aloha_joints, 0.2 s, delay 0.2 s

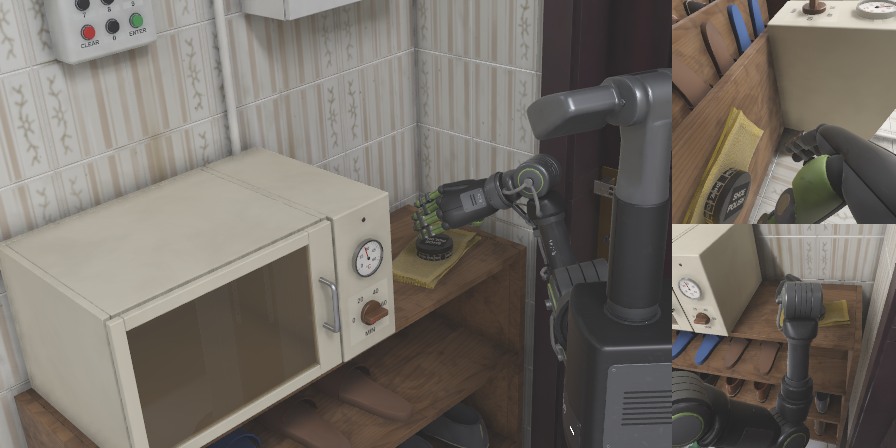R joints -13 31 -93 134 61 99 108, 247 -505 338, 27 -73 -62, 94 35 0, 83, tips 16 -2 114, 25 100 109, 7 102 115, -11 101 110, -29 98 91. Torso joints 577. Camera 345 992 1081, 6 -90 -44, -100 -3 -7
[-0.230, 0.533, -1.615, 2.332, 1.072, 1.736, 1.876, 1.00, 0.016, -0.002, 0.114, 0.025, 0.100, 0.109, 0.007, 0.102, 0.115, -0.011, 0.101, 0.110, -0.029, 0.098, 0.091, 0.577]

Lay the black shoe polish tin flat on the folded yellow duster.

[-0.294, 0.578, -1.540, 2.393, 1.160, 1.776, 1.981, 1.00, 0.016, -0.003, 0.114, 0.025, 0.100, 0.109, 0.006, 0.102, 0.114, -0.011, 0.102, 0.110, -0.029, 0.098, 0.091, 0.578]
